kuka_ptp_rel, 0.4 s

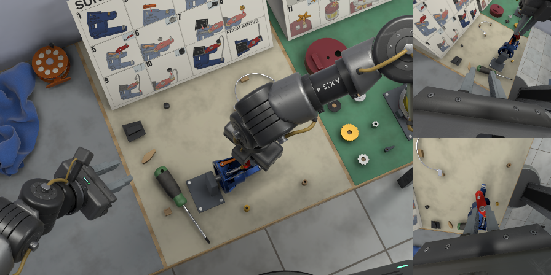R joints 108 0 -111 102 -66 13 76, 460 -11 156, 0 0 -100, -90 -44 0, 16. L joints 113 63 -124 119 -29 13 -100, 504 248 213, 24 -66 -71, -94 -34 0, 30. Torso joints 738. Base. Camera 152 192 1372, 29 -10 -95, -36 -93 -1

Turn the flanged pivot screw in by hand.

R: PTP_REL {A1 3.53, A2 -1.58, A3 -5.33, A4 0.60, A5 6.45, A6 2.02, A7 -47.84}
L: PTP_REL {A1 -0.04, A2 -0.01, A3 -0.01, A4 -0.08, A5 0.02, A6 0.06, A7 -0.05}
